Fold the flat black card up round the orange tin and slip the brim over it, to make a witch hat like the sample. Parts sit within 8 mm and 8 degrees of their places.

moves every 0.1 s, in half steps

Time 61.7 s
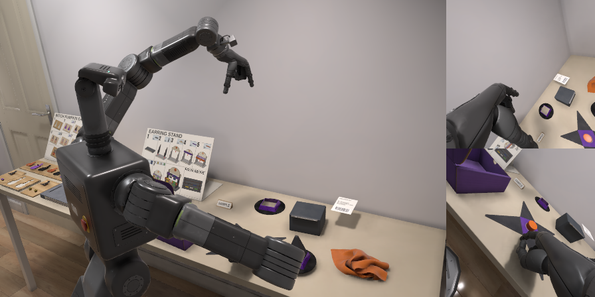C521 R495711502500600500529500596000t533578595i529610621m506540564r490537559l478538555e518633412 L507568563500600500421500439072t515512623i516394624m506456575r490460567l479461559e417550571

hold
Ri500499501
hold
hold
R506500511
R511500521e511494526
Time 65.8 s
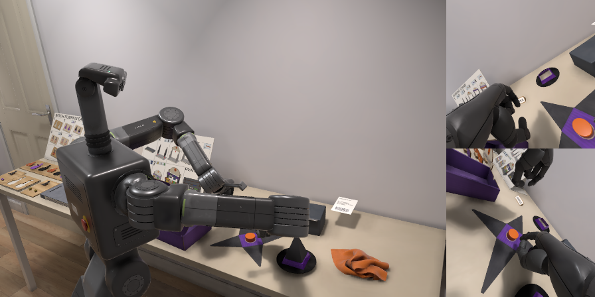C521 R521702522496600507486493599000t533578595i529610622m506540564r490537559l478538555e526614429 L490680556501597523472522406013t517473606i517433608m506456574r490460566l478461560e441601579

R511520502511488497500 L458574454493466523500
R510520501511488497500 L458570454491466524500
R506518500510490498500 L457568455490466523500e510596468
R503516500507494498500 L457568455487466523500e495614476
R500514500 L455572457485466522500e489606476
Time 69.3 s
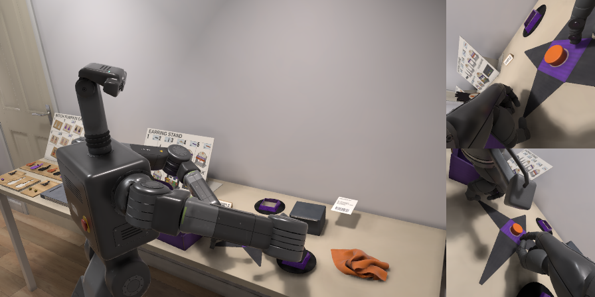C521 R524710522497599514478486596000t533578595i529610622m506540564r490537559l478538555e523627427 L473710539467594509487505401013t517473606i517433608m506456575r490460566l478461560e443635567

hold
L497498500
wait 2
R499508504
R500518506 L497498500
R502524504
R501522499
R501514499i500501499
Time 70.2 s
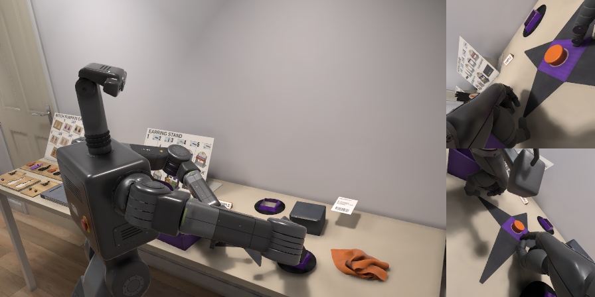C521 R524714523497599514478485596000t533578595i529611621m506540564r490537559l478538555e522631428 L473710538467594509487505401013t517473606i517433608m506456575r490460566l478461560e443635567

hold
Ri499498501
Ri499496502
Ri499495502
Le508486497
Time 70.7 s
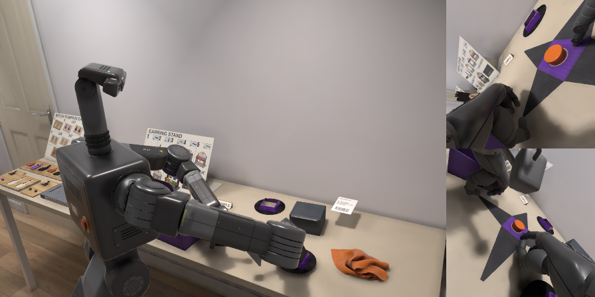C521 R524714523496599515478484596000t533578595i530613620m506540564r490537559l478538555e522632427 L473710538467594509487505401013t517473606i517433608m506456575r490460566l478461560e443635567

Ri499494502 Le521460489
Ri498494502 Le532438480
Ri498494502 Le536428473
Ri498494502 Le534432466
Ri498493503 Le529434465
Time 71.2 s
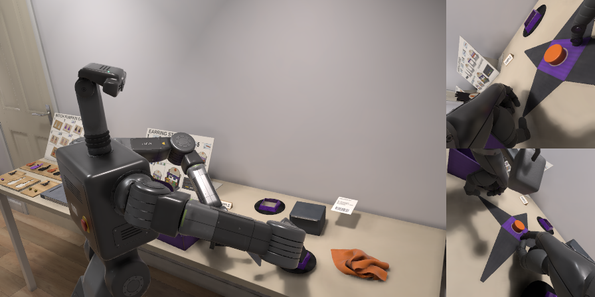C521 R524714523496599516478484596000t533578595i529612620m506540564r490537559l478538555e522632427 L473710538467594509487505401013t517473606i517433608m506456575r490460566l478461560e450622563

Le520454472
hold
Ri499492503
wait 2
Ri498492503 L497500500
L497506500
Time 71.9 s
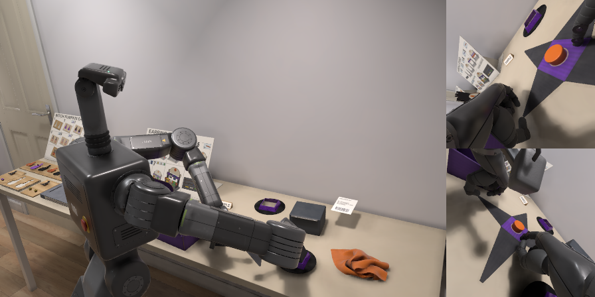C521 R524714523496599516478484596000t533578595i529611621m506540564r490537559l478538555e522632427 L473710538467594509487505401013t517473606i517433608m506456575r490460566l478461560e452616559

Ri498492503 L499514501e496522502
L500520500e493528505
Ri498491503 L499518501e493532505
L499512501
L499504501500500500500
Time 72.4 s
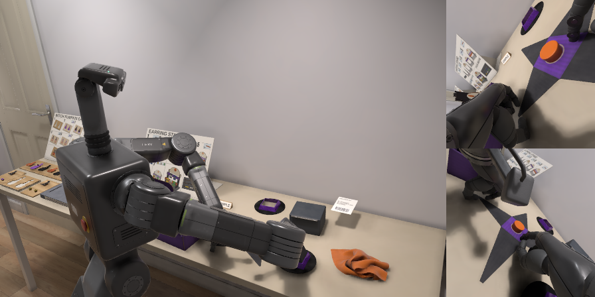C521 R524714523496599516478484596000t533578595i529610621m506540564r490537559l478538555e522632427 L473714538467594509487505401013t517473605i517433607m506456575r490460566l478461560e451621560

hold
Lt501498501i500502500
Ri499491502 Lt501492501i501508501
Lt501498501i500501500
Lt501497499i500503499m500500498r500500499l501500499
Ri499491503 Lt501496498i501504498m500500497r500500497l501500497
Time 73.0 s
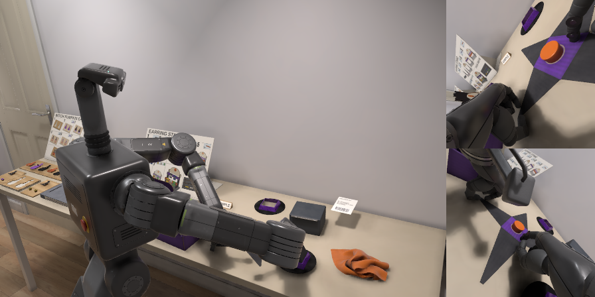C521 R524714523496599516478484596000t533578595i529610621m506540564r490537559l478538555e522632427 L473714539467594509487504401007t517468605i518437607m506456574r490460566l479461560e451621560

Ri499490503 Li501505498m500500497
Lm500500497r500500497l501500497
L499500499t501496499i501505499m500500497r500500497l501500497
L499498499m500500497e496512504
Ri498490503 Lm500500497r500500497l500500498e493516507
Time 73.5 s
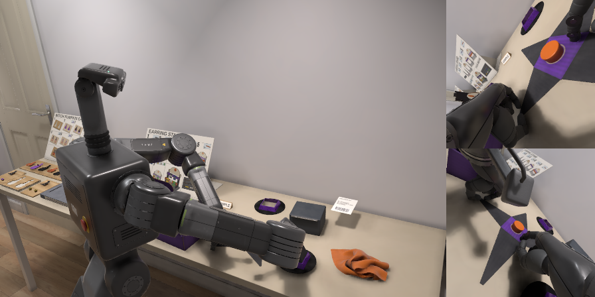C521 R524714523496599516478484596000t533578595i529609621m506540564r490537559l478538555e522632427 L473714539467594509487505401004t517466605i518439607m506456569r490460561l479461555e451622560

L499496499t501495499i501506498m500500497r500499497l500500498
Ri498490504 L499486499496500502500e491506516
L500474500492498500500m500500497r500499498l500499498e484502529
L509452502483494498500e475498548
Ri499491503 L517436505478488494500e474486552
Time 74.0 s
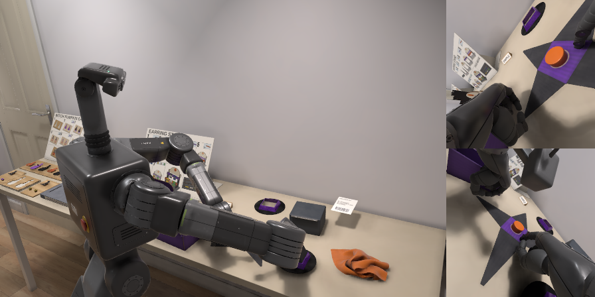C521 R524714523496599516478484596000t533578595i529609622m506540564r490537559l478538555e522632427 L474708538467594501489497401000t518462604i519444605m506456565r490459558l479460552e447623566

L523434507484478488500t500497499i500502500m500499498r500499499l500499499
L527442506494472483500t499503502i499499503m500500510r500501509l500501508
Ri499492502 L527456503503472476500t499504502i499498502r500501509
L524464503510476471500t499501500i500502500m500500507r500500506l500501505
L521472503511482467500t500500501i500499500m500500502r500500502l500500502
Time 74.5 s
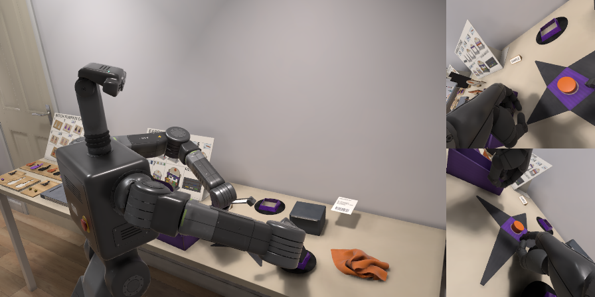C521 R524714523496599516478484596000t533578595i529609621m506540564r490537559l478538555e522632427 L481696539486599495509496400000t518463605i519444607m506456573r490460565l478461559e445619572

Ri498492502 L514484502509490476500m500500501
hold
hold
Ri499492503
R499498501500500500500
hold
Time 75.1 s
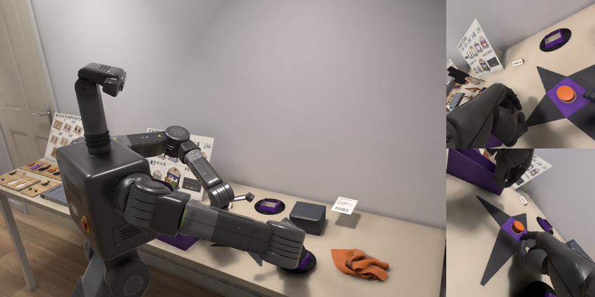C521 R524714523496599516478483596000t533578595i529608622m506540564r490537559l478538555e522632427 L483695539494600497512498401000t518463606i519443607m507456574r491460566l478461560e445618572

Ri499494502
hold
Ri499497501
R498504496497500497500i499498501
R498510493493500496500
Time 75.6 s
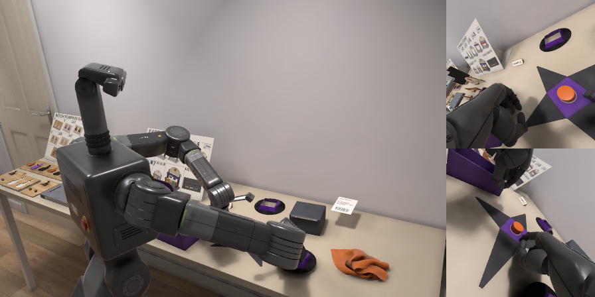C521 R524713524496599517478483596000t533578595i528607623m506540564r490537559l478538555e522632427 L483695539494600497511498401000t518463606i519443607m507456574r491460566l478461560e445618572

R500514492490500496500i500498501
Ri500497501 L499498501
Ri499496501
Ri499496501
Ri499495502
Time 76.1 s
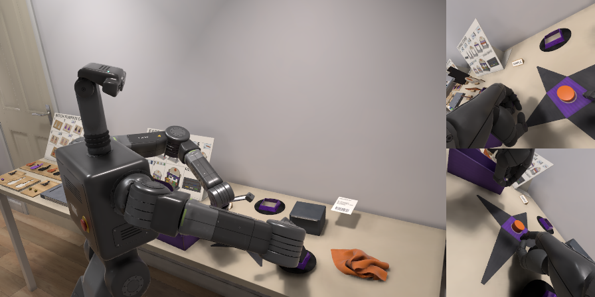C521 R525714523497599515478485596000t533578595i529612620m506540564r490537559l478538555e522631427 L483695539494600497511498401000t518463606i519443607m507456574r491460566l478461560e445618572

Ri499494502 Lt500502500i500499500
L491504498500504503500t500508500i499493500
Ri499493503 L481510494502508507500t500510500i499491500
L473526491503516514500e501528490
Ri499493503 L470542492505522521500e498554485
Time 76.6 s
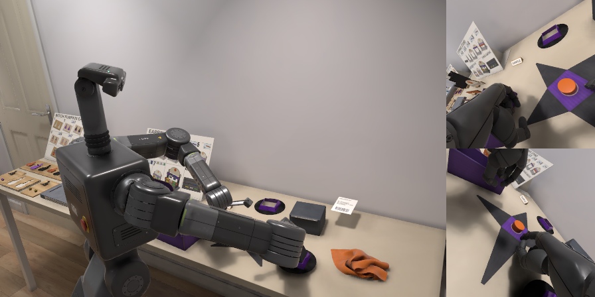C521 R525714523497599515478485596000t533578595i529611621m506540564r490537559l478538555e522631427 L480698538487599499504500400012t518472606i518434607m506456574r491460566l478461560e445620572

Ri499492503 L467550494507524528500e494566483
L469550499508522529500e495564479
L476548500507518525500e493558478
L486546501505512518500e492556479
L494542500503506511500e488552484
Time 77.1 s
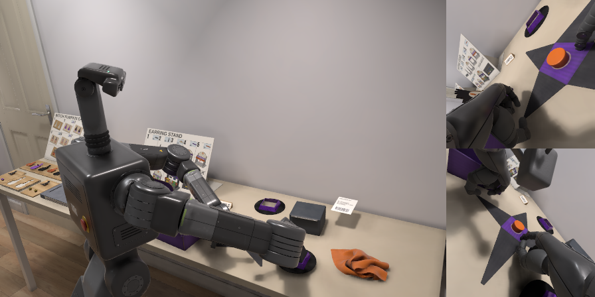C521 R525714523497599515478485596000t533578595i529611621m506540564r490537559l478538555e522631427 L474710538468594508489504401013t518473606i518433607m506456574r490460566l478461560e443634567

L497536500e485550487
L497524500e485534492
hold
Ri500492502 L497504503t500500501
hold
Ri500491502
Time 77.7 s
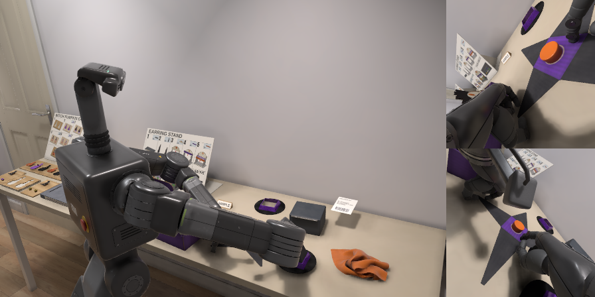C521 R525714523497599515478485596000t533578595i529611621m506540564r490537559l478538555e522631427 L474714537467594508488504401012t517472606i518433607m507456574r491460566l478461560e441641565

Le506494500
Ri499491503 L497504503e520466496
Ri499490503 Le535440488
Li499500501e541422478
Lt501501502e541420470
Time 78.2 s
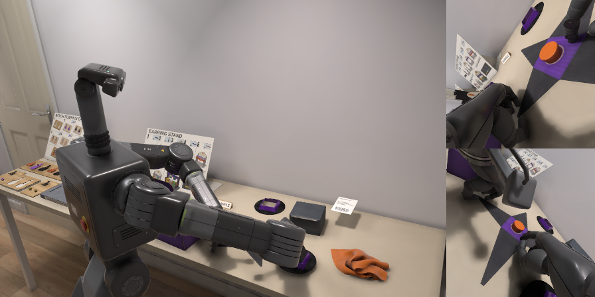C521 R525714523497599515478485596000t533578595i529610621m506540564r490537559l478538555e522631427 L474714537467594508488505401012t517472605i517434607m507456574r491460566l478461560e446632564

Ri499490504 Le540420458
Ri499489504 Le536424454
Le533426446
Ri499490503 Le531430433
Lt502502503e523444439
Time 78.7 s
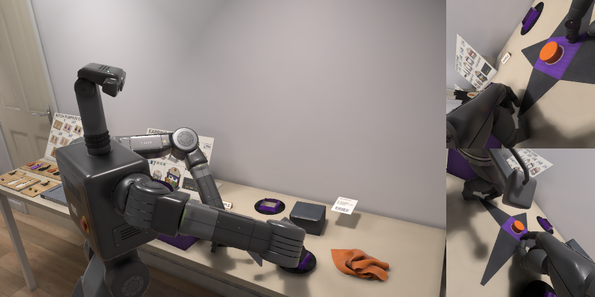C521 R524714523497599515478485596000t533578595i529610621m506540564r490537559l478538555e522631427 L474714537467594508488504401012t517472606i517434608m507456574r491460566l478461560e455613553

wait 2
Ri499490504
hold
Lt502503502i499499500
Ri499491503 Lt501497501i500505500
Ri499492503 Lt501496500i501505500
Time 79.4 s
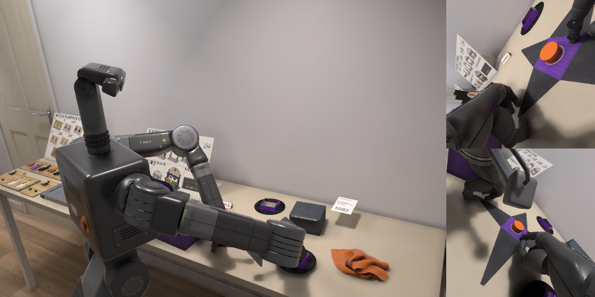C521 R524714523497599515478485596000t533578595i529610622m506540564r490537559l478538555e522631427 L474714537467594508488504401012t517472606i517434608m507456574r491460566l478461560e456609548

Li501505500
Ri500492502 Lt501497500i501505500
Ri500492502 Li499500500
Lt501498500i500499500
Ri499491502 Lt501497500
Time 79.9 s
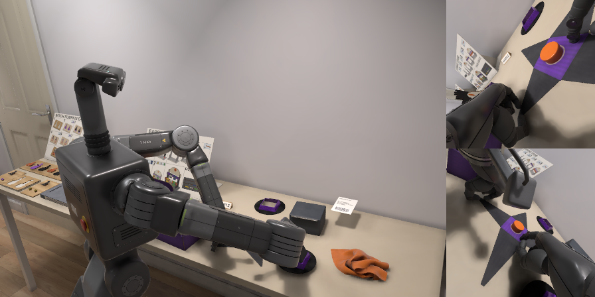C521 R525714523497599515478485596000t533578595i529610621m506540564r490537559l478538555e522631427 L474714538467594508488505401005t517467606i518438607m507456574r491460566l478461560e456609548

hold
Ri499491503 Lt501497501
Ri499490503 Lt501501501
Lt501500500i500502500m500500499r500500499l501500499
Lt501498498i501505498m500500497r500500497l501500497
Lt501496498i501505498
Ri499490504 L497502503m500500497r500500497l501500497
L499500501t501495499i501505499m500500497r500500497l501500497e498510509
Lm500500497e495512514
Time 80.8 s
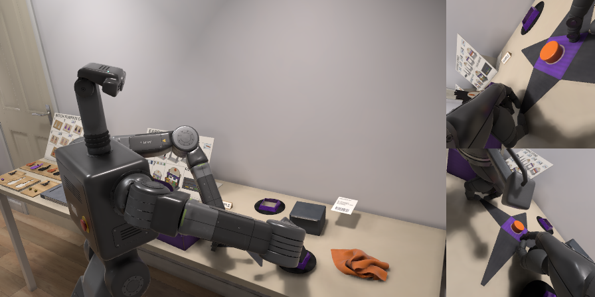C521 R525714523497599515478485596000t533578595i529610622m506540564r490537559l478538555e522631427 L474714538467594509488505401003t517466605i518438607m507456569r491460561l480461555e456610549

L499494501497498500500m500500497r500500497l500500498
L500486503494498500500t501495498m500500497r499500497l500500498e491498527
L503468503489498501500m500500497l500500498e485488546
Ri499491503 L510446504481494497500t500497499i500503499m500500497r500499498l500499498e476484568
L520434505480486492500i500504498m500499498l500499499e470482575
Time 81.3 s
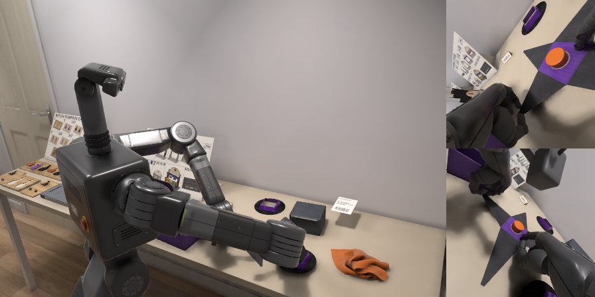C521 R525714523497599515478485596000t533578595i529610622m506540564r490537559l478538555e522631427 L475707537468595499491496400001t518464605i518439608m507456565r490460558l479460552e453609558

L529434507485476487500t500497499m500499498r500498499e472492564
Ri499491502 L529446507496470480500m500499500l500499500e478504545
L527458506507472474500m500500501r499498500e483516531
L524468503513476468500m500501502r499499501l500500501e487524520
Ri499491503 L527474503515482465500i501505497m500501502r500500502e491524513
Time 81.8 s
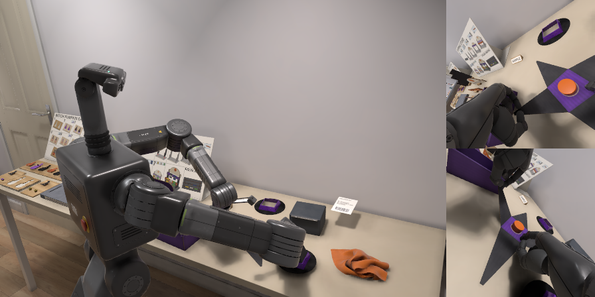C521 R525714523497599515478485596000t533578595i529610621m506540564r490537559l478538555e522631427 L482696539488599495512496401000t519461602i518438609m507456565r490458558l478459553e448611569

L533480506514488464500i501505497l500500501e493524507
L550484508511494467500t499503503i501504497m500500504r500501502l500500502e496534502
L566492508507498469500t498506504i501503497m500500506r500502504l501502503e496542499
L574510511504500471500t497507505i501503498m500500506r500501506l501501505e495556493
Ri501493502 L574526511504502474500t495507505i501504498m500500505e497564486
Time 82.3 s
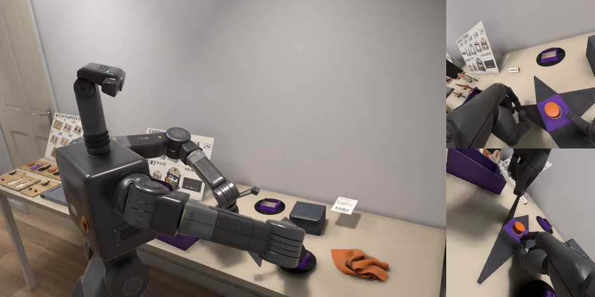C521 R525713523497599515479484596000t533578595i527608622m506540564r490537559l478538555e522631427 L497693541514599502517500401002t523463604i517435609m507456572r490460564l479461557e446619570

L570544509503504481500t493507505i501505498l500500503e497572476
Ri502494502 L560554508501504490500t493501502i500503499e497572470
L546550509t495495498i501504499m500500499r500500499l500500499e496562472
L530540511t496490495i501504498m500500497r500500497l501500497e496548475
L517528508i501504499e496536480
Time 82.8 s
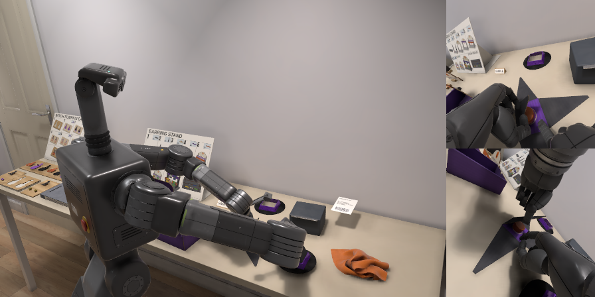C521 R525714523496599515478485596000t533578595i530611621m506540564r490537559l478538555e522631427 L510702542521598503516500401004t521468607i519441606m507456572r490460563l479461557e446633564

Ri499492503 L507518507m500500497r500500497l501499497e498524487
L503510506t497495498i499500501m500500497r500500497e495520493
Lm500500497l500499498e497512497
Ri498490504 Li500499501m500500497r500499498
Ri497489504
Lm500499498l500500499
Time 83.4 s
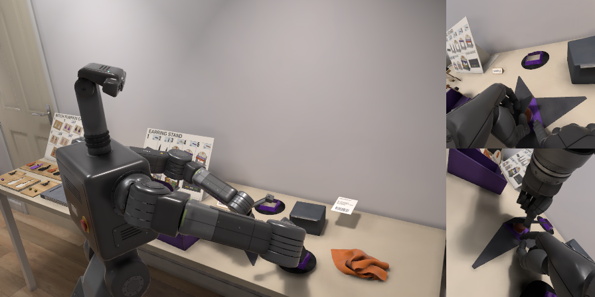C521 R524714523497599515478485596000t533578595i530612621m506540564r490537559l478538555e522631428 L511703542521598503516500401003t520467607i519442606m507456566r490459559l479460554e445637562

Lt498497498i500498501r499499499
Li499498501
Lt498498499i499497502m500500501r500500501l500500501
Ri497489503 Lm500501502l500500502
Lm500501503r500500502
Ri497488504
Ri497488504 Li500499501r500500501
Ri497487504 Lt498497498
Lt498496498m500500499
Lr500500499l501500499
Ri497487504 Lt498495498i500500501m500499498r500500498
Lm500499498l500500498
Ri497486504 Lm500499498r500499498
Lm500500498
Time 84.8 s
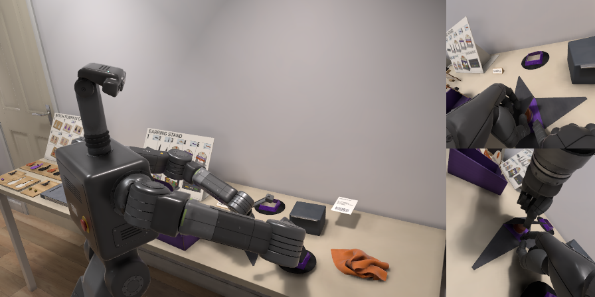C521 R524714523496599515478485596000t533578595i529611621m506540564r490537559l478538555e522631428 L511703543521598503516500401004t520468607i519441606m507455566r490458559l478460553e445637562

hold
hold
Ri497486504
Lm500500501
Lt498496498
Ri497485504
hold
hold
hold
Lm500500501r500501501l501500501
Ri497485505
hold
hold
hold
Ri497486504
hold
Ri497487504
hold
Ri497487503
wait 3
Ri497486504
L494502503
L482490502e489510512
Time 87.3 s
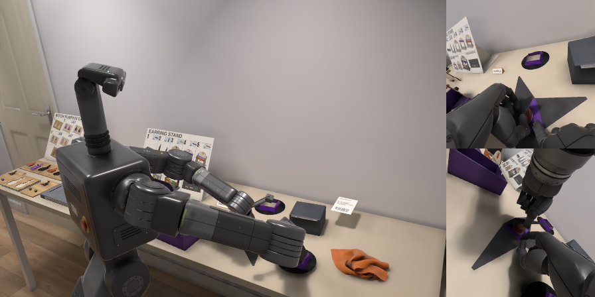C521 R524714523496599515478485596000t533578595i529610621m506540564r490537559l478538555e522631428 L511703543521598503516500401004t520468607i519441606m507456567r490459560l479460554e445637562

L466472499e481516524
L447454495499500504500e480502534
L437442492499500507500e488480537
L430448488499502513500e489478533
L422468488498502517500t499502501i500499501m499500506r500501503l500501502e489484530
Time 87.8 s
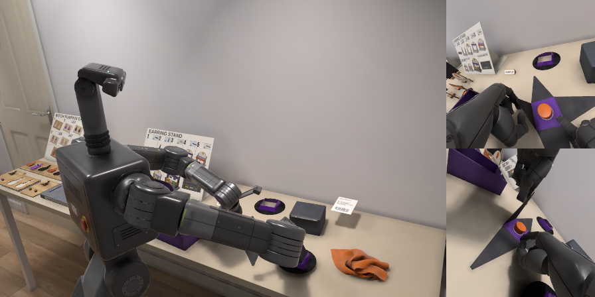C521 R524713523496599515478484596000t533578595i527608622m506540564r490537559l478538555e522631427 L498693541516599503516500401001t518464605i519440607m507456567r490459560l479460554e441636570

L424490488498500517500e490486523
Ri499488503 L433504490498500514500m500500506e494484519
L457508494t500501500m500500502r500500502l500500502e496490510
Ri500489503 L480504498m500500501r500500502
L494500500l500500502
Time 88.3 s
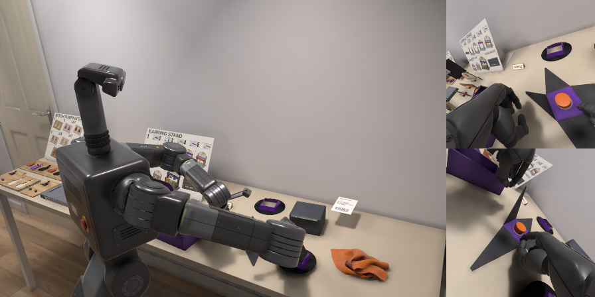C521 R524713523497599515478484596000t533578595i528608622m506540564r490537559l478538555e522631427 L487693539509600502516500401004t518467606i519439608m506456574r490460564l478461557e439634574

Lr500500502l500500502
Ri500490503 Lr500500502
R497514494
Ri500491503
L500500503499504499500
Ri500491503 L503498514498514496500
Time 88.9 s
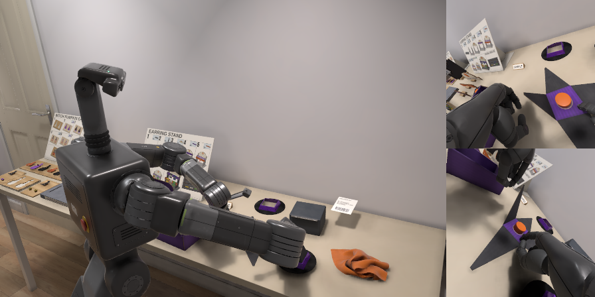C521 R525713523497599515478484596000t533578595i529609622m506540564r490537559l478538555e522631427 L487693539509600501515500401004t518467606i519439608m506456574r490460566l478461559e439634574

L506498527501524493500
Ri500491503 L506498535501530490500
L514498532501530487500
Ri500492503 L535492518499520483500
L554490503499508477500e507488498
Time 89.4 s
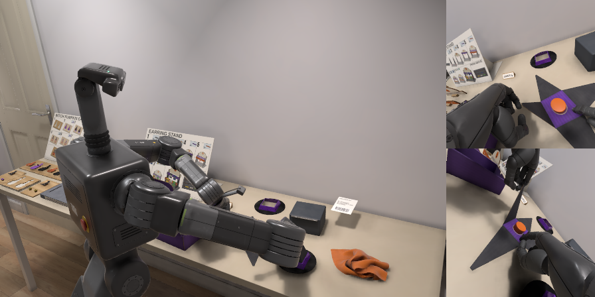C521 R525713523497599515478484596000t533578595i529608622m506540564r490537559l478538555e522631427 L491693546518598499494500400004t518467606i519439608m506456574r490460566l478461559e435630581

L565496497499502475500
Ri500493502 L565510497499500475500
Ri500493502 L559528497497500476500
Ri500493502 L551540498498500479500
L544542496499500486500
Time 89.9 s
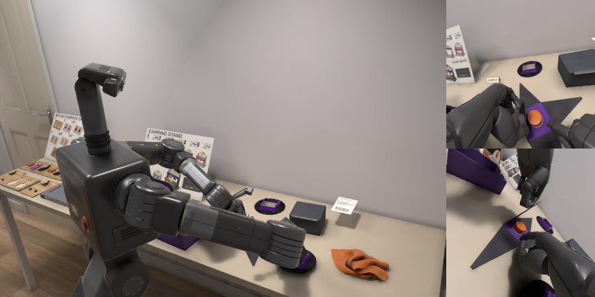C521 R525714523497599515478484596000t533578595i529609622m506540564r490537559l478538555e522631427 L507696545536593498494500400004t518467606i519439608m506456574r490460566l478461559e437633577

Ri499493502 L535538497500500492500
L524526497e500530479
L516518501e497526486
L510512501
L507510501
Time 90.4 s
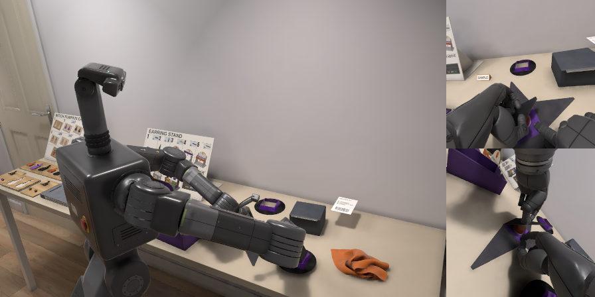C521 R525714523497599515478484596000t533578595i528610621m506540564r490537559l478538555e522631427 L513703544539592497494500400004t518467606i519439608m506456574r490460566l478461559e438639572

hold
Li499500500
hold
Ri500493502
hold
hold
Ri501493503
Li500500501
hold
hold
Li499500501
hold
hold
Ri500493502
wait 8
Li499499501
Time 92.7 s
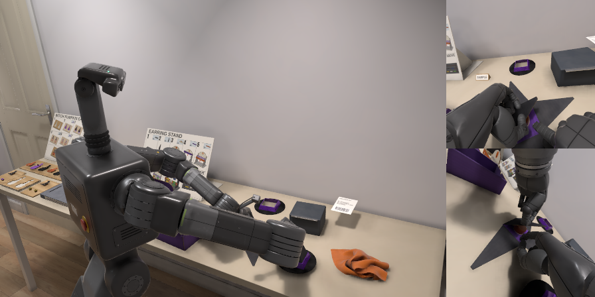C521 R525714523497599515478485596000t533578595i529610621m506540564r490537559l478538555e522631427 L514704544540592498494500400004t518467606i518439608m506456574r490460566l478461559e438639572

L493494502
L479478502
L461458505500500503500
L444442506501500511500i500501499
L432442506501500520500
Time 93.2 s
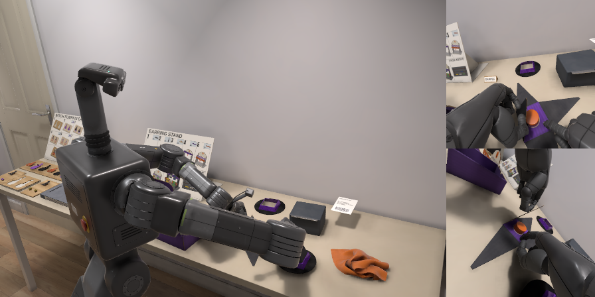C521 R525714523497599515478485596000t533578595i529610621m506540564r490537559l478538555e522631427 L505696544536593498493500400004t518467606i518439608m506456574r490460566l478461559e436636576

L425456508501500528500e494462527
L423478508501500531500e495466523
L430496506503500527500
L445508504502500518500
Ri499493503 L469508501
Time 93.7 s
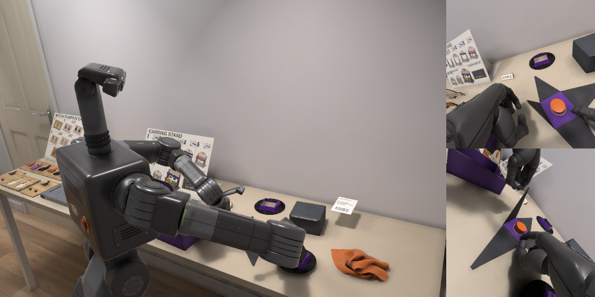C521 R525714523497599515478485596000t533578595i529610621m506540564r490537559l478538555e522631427 L489693546517599499493500400004t518467606i518439608m506456574r490460566l478461559e433631582

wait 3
Ri500494502
hold
L500498503
hold
Ri500493502
L497500503
